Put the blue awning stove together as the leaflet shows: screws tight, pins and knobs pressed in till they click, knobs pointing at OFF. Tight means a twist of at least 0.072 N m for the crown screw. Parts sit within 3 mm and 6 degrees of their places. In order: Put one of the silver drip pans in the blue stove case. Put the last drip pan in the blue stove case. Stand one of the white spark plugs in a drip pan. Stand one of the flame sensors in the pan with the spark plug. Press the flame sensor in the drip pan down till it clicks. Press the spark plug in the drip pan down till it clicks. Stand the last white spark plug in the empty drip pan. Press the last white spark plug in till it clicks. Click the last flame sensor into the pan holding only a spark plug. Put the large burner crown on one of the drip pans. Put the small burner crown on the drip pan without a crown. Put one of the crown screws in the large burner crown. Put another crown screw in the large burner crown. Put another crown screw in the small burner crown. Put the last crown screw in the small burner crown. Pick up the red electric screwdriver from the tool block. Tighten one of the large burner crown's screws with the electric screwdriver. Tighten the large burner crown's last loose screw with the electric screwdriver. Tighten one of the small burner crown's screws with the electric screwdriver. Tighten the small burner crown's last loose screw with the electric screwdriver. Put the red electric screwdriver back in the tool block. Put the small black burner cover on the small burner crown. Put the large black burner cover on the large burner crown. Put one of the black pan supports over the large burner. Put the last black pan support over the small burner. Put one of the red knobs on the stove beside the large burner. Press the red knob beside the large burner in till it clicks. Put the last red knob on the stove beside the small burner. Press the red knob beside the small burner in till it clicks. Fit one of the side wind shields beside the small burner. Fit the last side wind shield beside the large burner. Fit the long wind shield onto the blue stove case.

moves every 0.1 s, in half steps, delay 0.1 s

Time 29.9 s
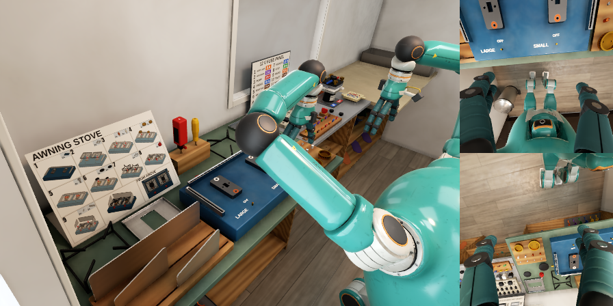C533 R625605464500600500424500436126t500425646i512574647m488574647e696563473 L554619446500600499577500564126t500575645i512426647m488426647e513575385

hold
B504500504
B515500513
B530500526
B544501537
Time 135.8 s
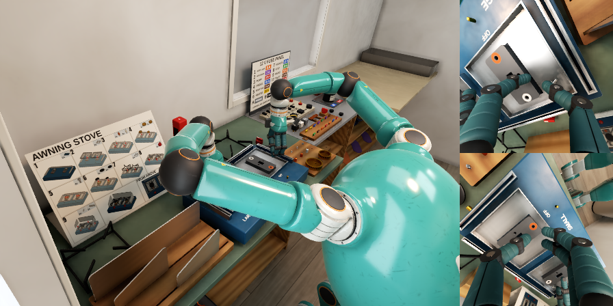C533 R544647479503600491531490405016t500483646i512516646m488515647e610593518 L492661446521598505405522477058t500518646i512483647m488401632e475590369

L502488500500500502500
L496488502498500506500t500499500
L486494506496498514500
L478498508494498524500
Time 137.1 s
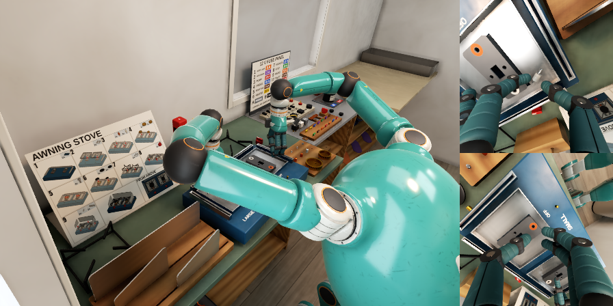C533 R544647479503600491531490405016t500483646i512516646m488515647e610593518 L486659448500600500403500475057t500516645i512484647m488401632e477586374

L500522504500502500500e500500510
L500516502
L500516500
L500516500
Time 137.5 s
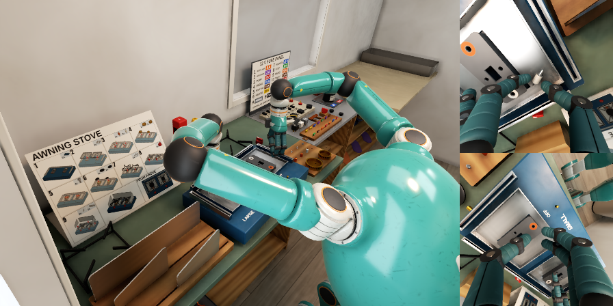C533 R544647479503600491531490405016t500483646i512516646m488515647e610593518 L486663449500600500403500476057t500516645i512484647m488401632e476586376

hold
L502502500
hold
Lt500499501
Lt500498501i500502500
Lt500493497i500505498
hold
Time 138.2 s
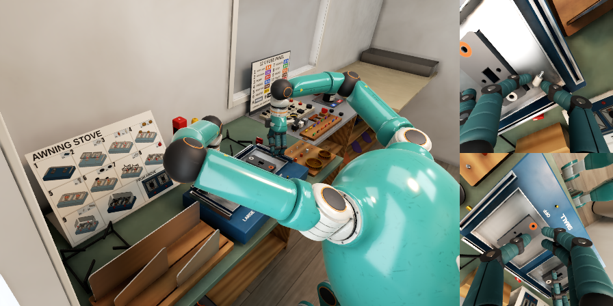C533 R544647479503600491531490405016t500483646i512516646m488515647e610593518 L486664449500600500403500476056t500516646i512485647m488401632e476587377

hold
Lt500497499
Li500503499
Lt500499500i500504499
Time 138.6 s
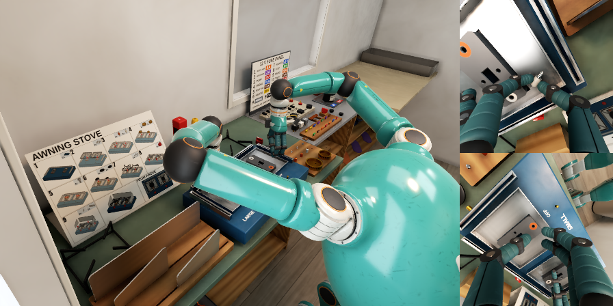C533 R544647479503600491531490405016t500483646i512516646m488515647e610593518 L486665449500600500403500476049t500510643i512488645m488401632e476587377

hold
Li500504498
Lt500498499
hold
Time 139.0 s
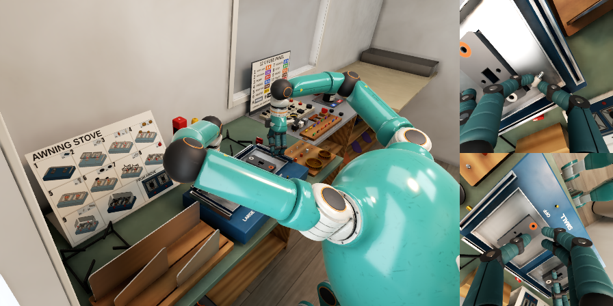C533 R544647479503600491531490405016t500483646i512516646m488515647e610593518 L486665449500600500403500476049t500511644i512489645m488401632e476587377

hold
L500496500
L500490500
L500488500
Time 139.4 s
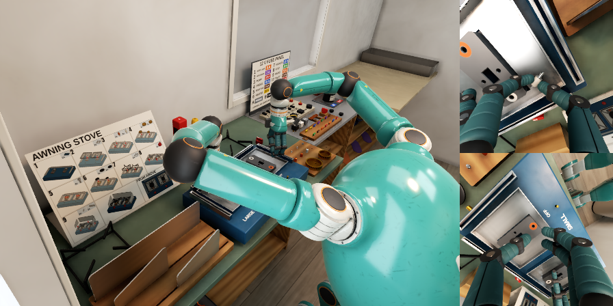C533 R544647479503600491531490405016t500483646i512516646m488515647e610593518 L486665449500600500403500476049t500511643i512489644m488401632e476587376

L500490500
L500494500
hold
hold
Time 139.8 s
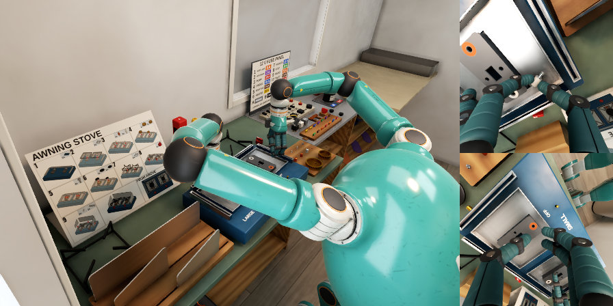C533 R544647479503600491531490405016t500483646i512516646m488515647e610593518 L486662449500600500403500476049t500511643i512489645m488401632e476586376

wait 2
L500482500
L498464498
L490456494
L478460488500502500500
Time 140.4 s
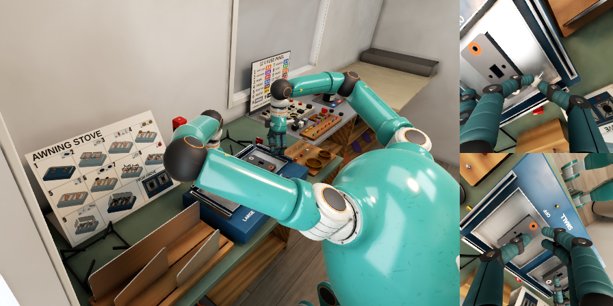C533 R544647479503600491531490405016t500483646i512516646m488515647e610593518 L486659449500600500403500476049t500511643i512489644m488401632e477586375

L460474478500504500500
L444488468500506500500
L432498460500506500500
L428500458498506500500e500508462
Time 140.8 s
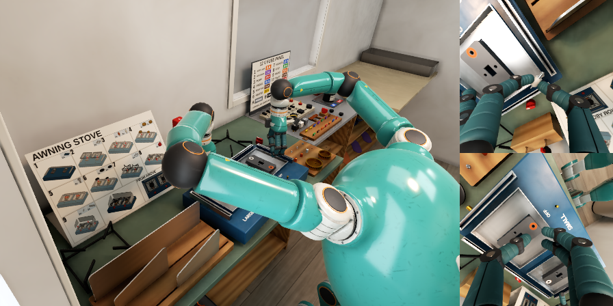C533 R544647479503600491531490405016t500483646i512516646m488515647e610593518 L478652444500600500402500479049t500511643i512489644m488401632e477586369

L426500458498508500500e502506466
L426500458500508500500
L426502456500506502500
L428506458500506502500
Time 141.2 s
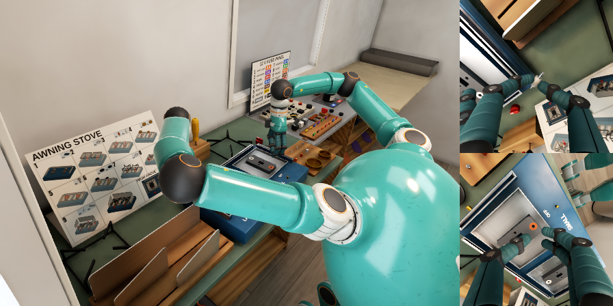C533 R544647479503600491531490405016t500483646i512516646m488515647e610593518 L462652435501600500401500484049t500511643i512489644m488401632e477588361

L432518460500508500500
L438532464500506500500
L452548472
L466560480500502502500
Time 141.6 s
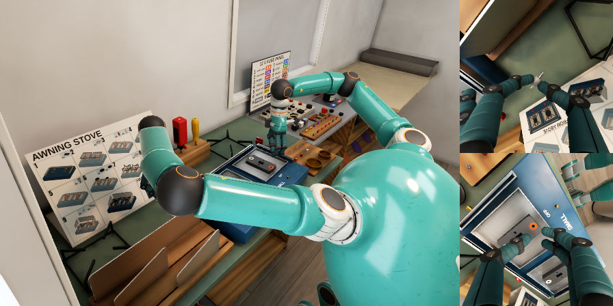C533 R544647479503600491531490405016t500483646i512516646m488515647e610593518 L447656426501600500401501489049t500511643i512489644m488401632e476592357

L478568486
L486566492e496508508
L490558494e496506510
L492544496
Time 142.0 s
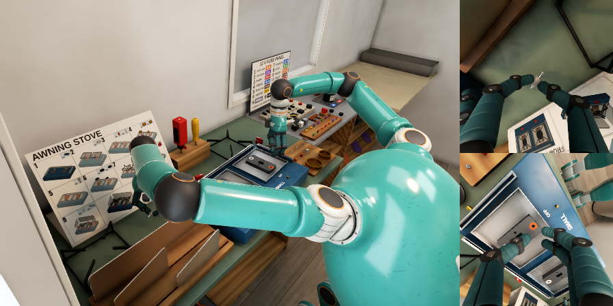C533 R544647479503600491531490405016t500483646i512516646m488515647e610593518 L441670423500600500401500490049t500511643i512489644m488401632e475595358

L496534498
L498526498
L500522498
L500520500
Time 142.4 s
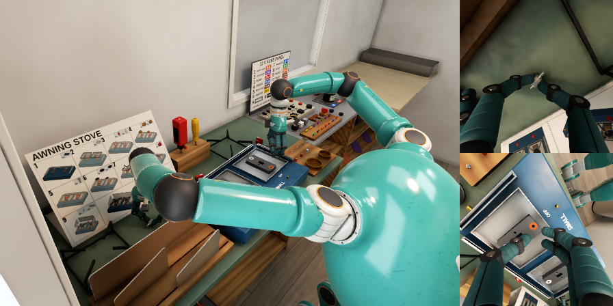C533 R544647479503600491531490405016t500483646i512516646m488515647e610593518 L440679422500600500401500490049t500511643i512489644m488401632e474597359

hold
L500504500
hold
hold
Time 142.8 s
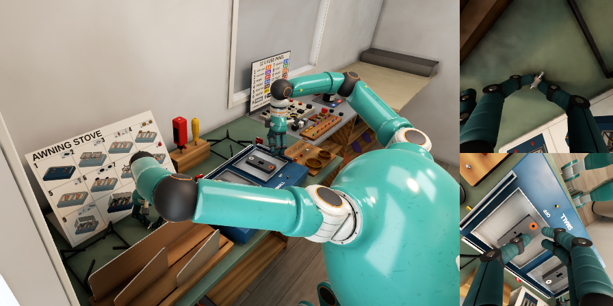C533 R544647479503600491531490405016t500483646i512516646m488515647e610593518 L440681422500600500401500490049t500511643i512489644m488401632e474598359

Lt500503502i500495502m500533515
Lm500537515
hold
Lm500518503
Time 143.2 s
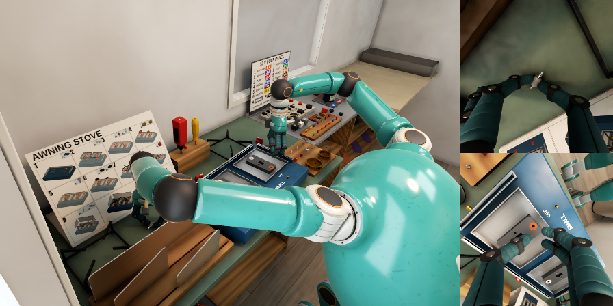C533 R544647479503600491531490405016t500483646i512516646m488515647e610593518 L440681422500600500401500490039t500512644i512486645m488424644e474598359

Lm500513500
Lm500512500
Lm500512500
Lm500513500
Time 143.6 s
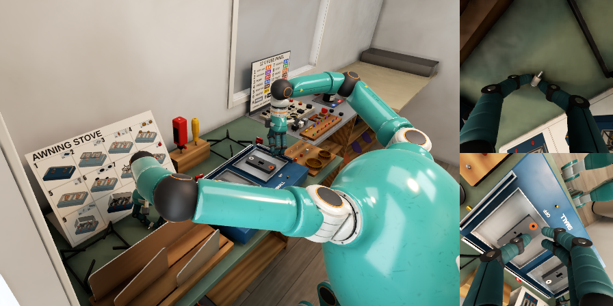C533 R544647479503600491531490405016t500483646i512516646m488515647e610593518 L440681422500600500401500490030t500512645i512485646m488445646e474598359

Lm500512500
Lm500512500
Lm500512501
Lm500512501
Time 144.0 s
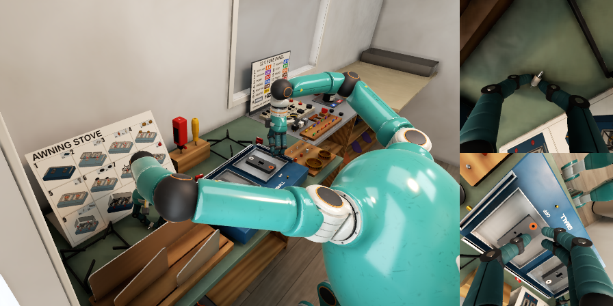C533 R544647479503600491531490405016t500483646i512516646m488515647e610593518 L440681422500600500401500490024t500512645i512485646m488457646e474598359

Lm500512500
Lm500512499
Lm500513499
Lm500512500
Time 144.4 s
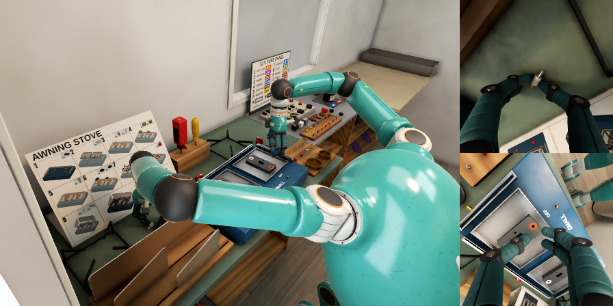C533 R544647479503600491531490405016t500483646i512516646m488515647e610593518 L440681422500600501401500490020t500513645i512484646m488468647e474598359

Lm500511500
Lt500498498i500505499m500502499
Lt500487493i500514495m500509496
Lt500483491i500517494m500511496
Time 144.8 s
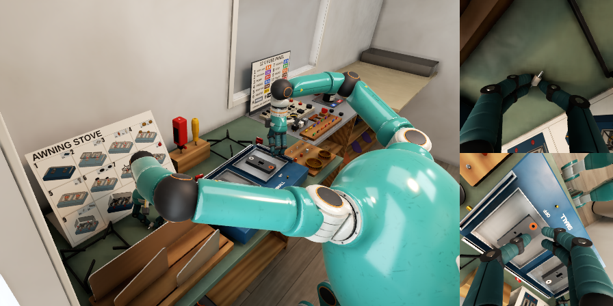C533 R544647479503600491531490405016t500483646i512516646m488515647e610593518 L440681422500600500401500490013t500513645i512484646m488480646e474598359

Lt500507502i500497501m500504501
L500498500t500512504i500495502
Lt500513505i500495502m500497504
L500498500t500506502i500496501
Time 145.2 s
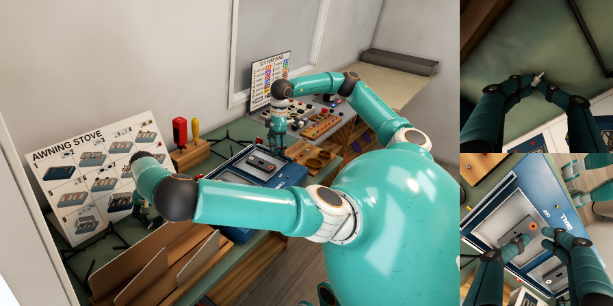C533 R544647479503600491531490405016t500483646i512516646m488515647e610593518 L440681422500600500401500490010t500513644i512487646m488486645e474598359

L500492500t500501501i500497501m500500501
L500484500t500499500i500499500
L500478500i500501500m500501499
L500476500t500499499
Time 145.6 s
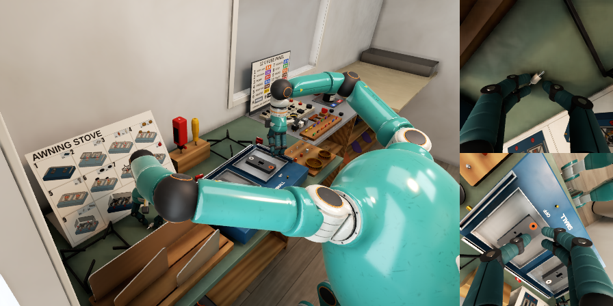C533 R544647479503600491531490405016t500483646i512516646m488515647e610593518 L440679422500600500401500490017t500518646i512483647m488484647e474597359

L500478500
L500486502
hold
L500498500
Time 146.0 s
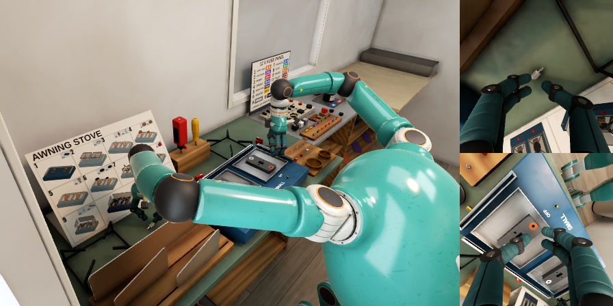C533 R544647479503600491531490405016t500483646i512516646m488515647e610593518 L440675422500600500401500490015t500517645i512484647m488485647e475596358

hold
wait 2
Lt500503502i500498501m500497501
Lt500516505i500484504m500483504
Lt500536506i500463505m500462505
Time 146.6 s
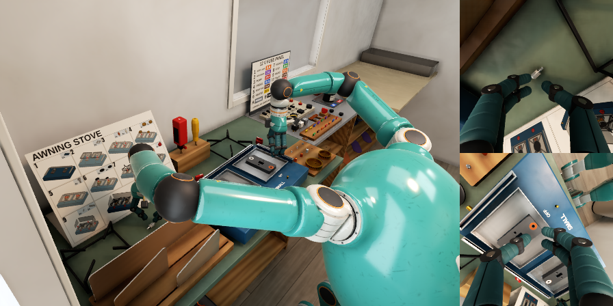C533 R544647479503600491531490405016t500483646i512516646m488515647e610593518 L440674422500600500401500490016t500518645i512484647m488485647e475596358

Lt500546501i500451500m500454501
Lt500541496i500458496m500457496
Lt500527494i500473494
Lm500486496
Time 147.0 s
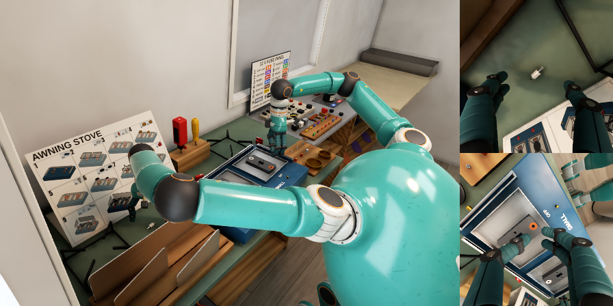C533 R544647479503600491531490405016t500483646i512516646m488515647e610593518 L440674422500600500401500490105t500562650i512439650m488440651e475596358

Li500495498
hold
L500500500500504500500t500492500i500508500m500508500
L502502500500512500500t500488500i500512500m500512500
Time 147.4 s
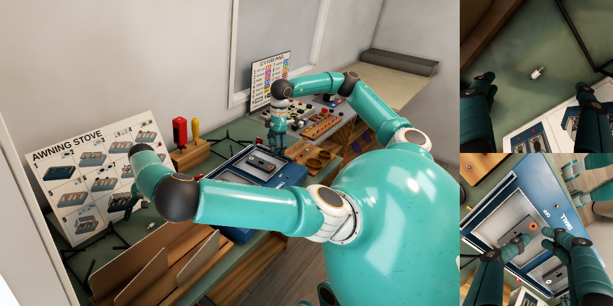C533 R544647479503600491531490405016t500483646i512516646m488515647e610593518 L440674422500600500401500490126t500575646i512426647m488427647e475596358

L504502500500520500500i500511500m500511500
L506502500500526500500t500492499i500510499m500510499
L506502500500526500500t500494499i500511499m500510499
L504502500500522500500t500494500i500511500m500511500
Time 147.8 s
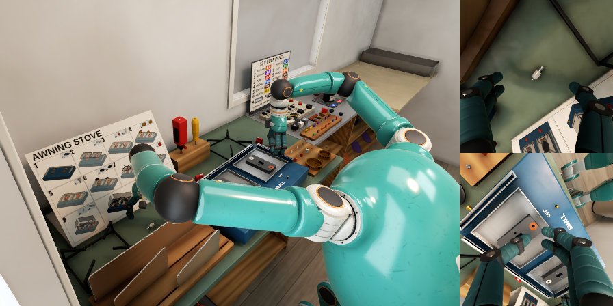C533 R544647479503600491531490405016t500483646i512516646m488515647e610593518 L441675422500600500400500504105t500562646i512440647m488440647e475596358

L502502500500514500500t500494500i500512500m500512500
Lt500493500i500513496m500512496
Lt500492499i500512492m500512492
Lt500492500i500513485m500513486
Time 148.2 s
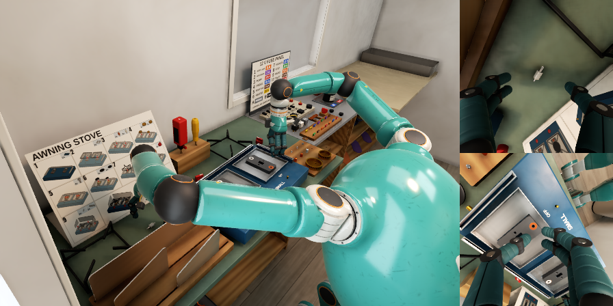C533 R544647479503600491531490405016t500483646i512516646m488515647e610593518 L441675422500600500401500515083t500555646i512454646m488454646e474597357

Lt500491498i500511488m500512488
Lt500491495i500511492m500511492
Lt500490491i500510497m500510497
Lt500490487i500510499m500509499
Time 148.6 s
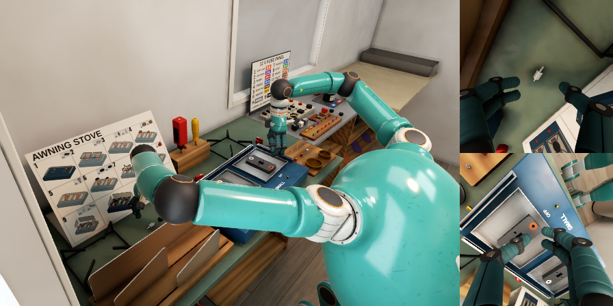C533 R544647479503600491531490405016t500483646i512516646m488515647e610593518 L441675422500600500401500515057t500544644i512470632m488470632e475597357

Lt500489488i500512499m500512499
Lt500491493i500505500m500506500
Lt500493497i500505500m500505500
Lt500494500i500503500m500503500
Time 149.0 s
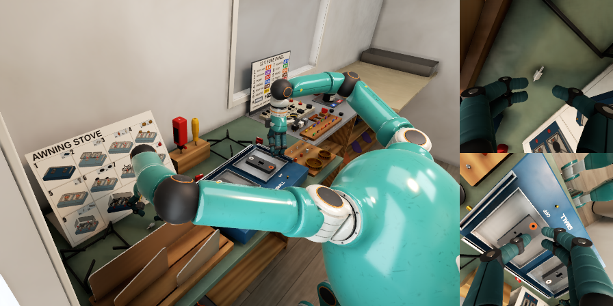C533 R544647479503600491531490405016t500483646i512516646m488515647e610593518 L441675422500600500401500514032t500531630i512482630m488482631e475597357

Lt500495500
Lt500493500i500502500
Lt500494500m500501500
Lt500494500
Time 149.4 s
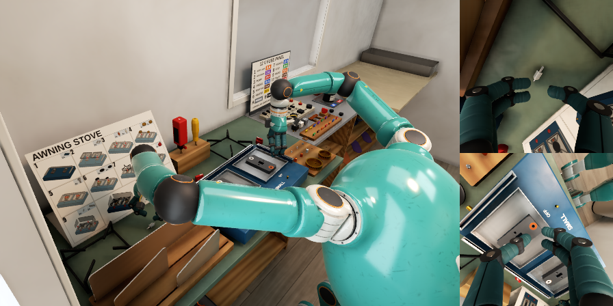C533 R544647479503600491531490405016t500483646i512516646m488515647e610593518 L441675422500600500401500514023t500524630i512484630m488484631e475597357

Lt500495500
Lt500499499i500502499m500502499
Lt500496497i500504498m500505498
Lt500499499i500501499m500501499
